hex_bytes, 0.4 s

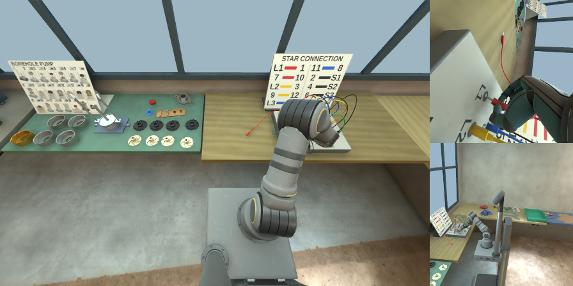R 403 602 478, 35 71 61, -87 0 50, 3, tips 16 26 90, 16 45 92, 6 38 53. Base. Head 0 57. Camera 664, 0 84 54, 100 0 0

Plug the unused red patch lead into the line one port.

85A80379B80A7727F9FFF7FA8477DE8057CF7DD800800800800800800800800
